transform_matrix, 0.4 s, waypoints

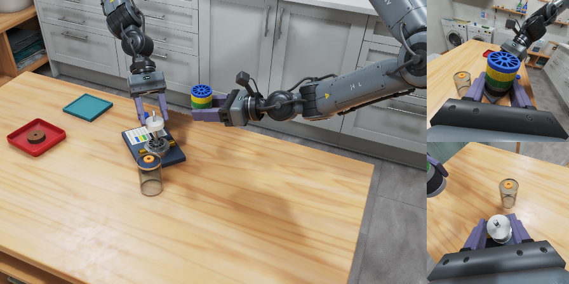R 370 5 135, 21 68 -71, 96 -29 0, 50. L 292 114 199, 56 -79 -26, -82 -58 0, 51. Base. Camera 802 849 809, -47 -63 -63, -81 59 1
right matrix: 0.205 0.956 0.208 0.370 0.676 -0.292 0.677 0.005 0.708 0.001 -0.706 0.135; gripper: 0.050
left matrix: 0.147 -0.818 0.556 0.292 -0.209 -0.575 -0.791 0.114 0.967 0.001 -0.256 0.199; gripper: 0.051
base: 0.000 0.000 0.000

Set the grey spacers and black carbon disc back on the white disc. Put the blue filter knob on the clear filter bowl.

right matrix: 0.205 0.956 0.210 0.370 0.675 -0.293 0.677 0.005 0.709 0.003 -0.705 0.085; gripper: 0.044
left matrix: 0.148 -0.817 0.557 0.292 -0.208 -0.576 -0.790 0.114 0.967 0.001 -0.255 0.199; gripper: 0.045
